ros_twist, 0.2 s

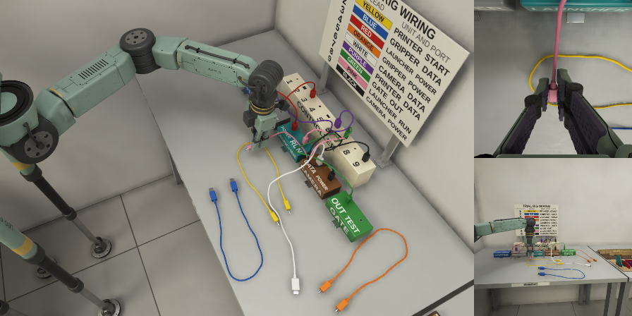R 792 -60 50, -5 -1 -100, 12 -99 0, 11. Base. Camera 523 -655 896, 19 54 -82, 94 -33 0

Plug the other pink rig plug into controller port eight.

twist: {linear: {x: 0.003, y: -0.014, z: 0.094}, angular: {x: 0.00, y: 0.00, z: 0.00}}
gripper: {position: 0.000}
cmd_vel: {linear: {x: 0.000, y: 0.000}, angular: {z: 0.00}}
